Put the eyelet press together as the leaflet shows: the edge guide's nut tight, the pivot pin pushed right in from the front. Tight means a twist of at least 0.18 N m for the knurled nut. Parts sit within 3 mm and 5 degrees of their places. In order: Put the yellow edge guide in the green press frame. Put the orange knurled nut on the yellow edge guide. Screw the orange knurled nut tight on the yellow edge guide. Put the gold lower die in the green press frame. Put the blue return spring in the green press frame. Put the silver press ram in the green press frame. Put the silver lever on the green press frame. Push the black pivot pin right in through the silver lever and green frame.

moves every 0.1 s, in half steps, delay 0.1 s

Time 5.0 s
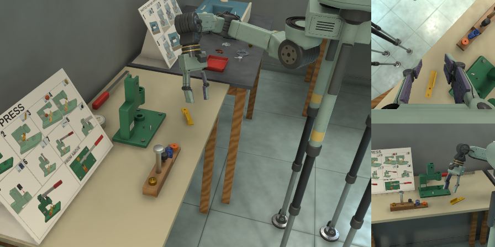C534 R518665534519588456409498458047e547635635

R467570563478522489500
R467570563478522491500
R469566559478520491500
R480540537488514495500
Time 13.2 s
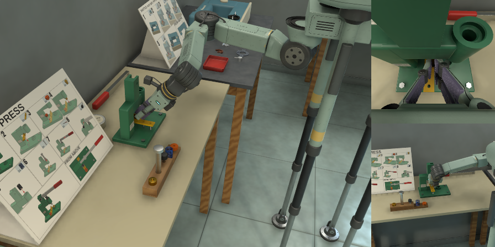C534 R469681527436574519528500596005e526626604

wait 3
R500504502
R500508502
R500512500
R500512498
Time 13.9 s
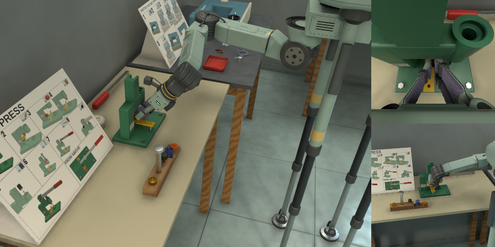C534 R469681528436575519528500596005e526627605

R500512500
R500510500
R500510500
R500512500
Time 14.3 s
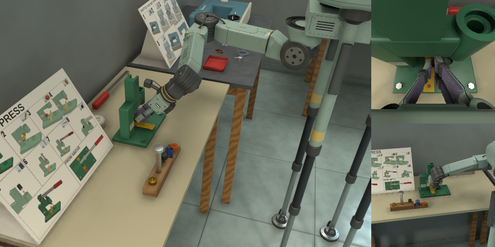C534 R469684528436574519528500596005e526628604

R500512500
R500510500
R500508500
hold
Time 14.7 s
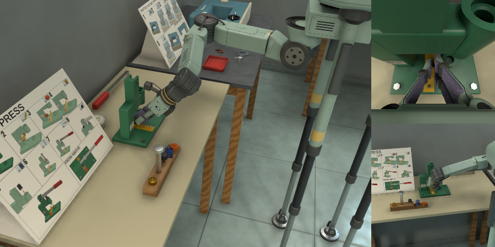C534 R469686528436574519528500596005e525629604

R500500500
hold
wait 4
R500500500500500500514
R500500500500500500508
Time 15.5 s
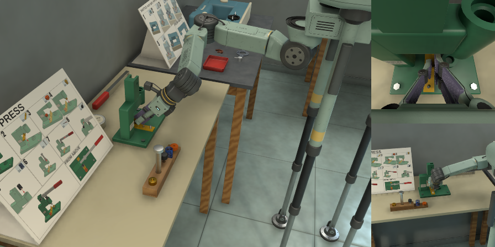C534 R469686528436574519528500596005e525629604

hold
hold
R500502500
hold
R508494498
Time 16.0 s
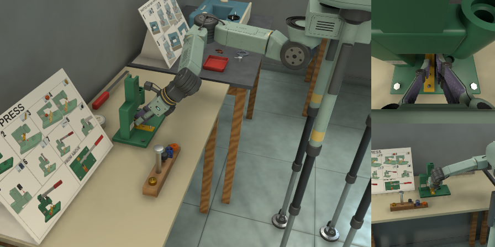C534 R469686528436574519528500596014e525629604

R530470491500500498500
R551448486498500494500
R561446483497500486500
R555456484495500484500
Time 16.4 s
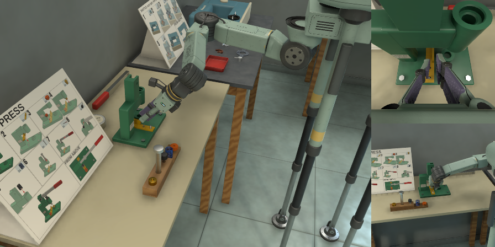C534 R475680526437576518528500596014e525626604

R532476491497498488500
hold
R500500500
hold
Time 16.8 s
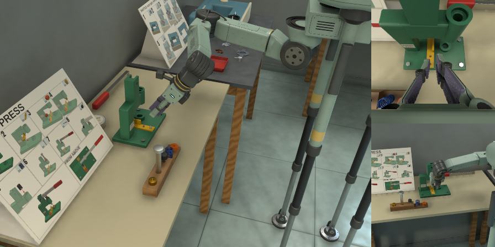C534 R483674524443581516527500596014e526624604

hold
R509504486500486498522
R515508475498472496500
R519508469498466496500
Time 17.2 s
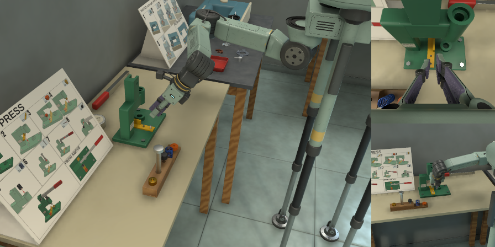C534 R483675523443581514523500597015e526624604

R519508469500466496500
R519508469500466496500
R521510469500464496500
R521508469500464494500
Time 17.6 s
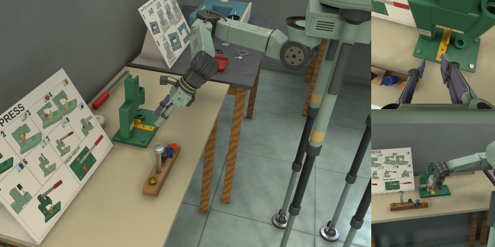C534 R488676516444583499498499600036e527626607

R519508469500466494500
R519508469500466496500
R521510471500466496500
R521510471500466494500
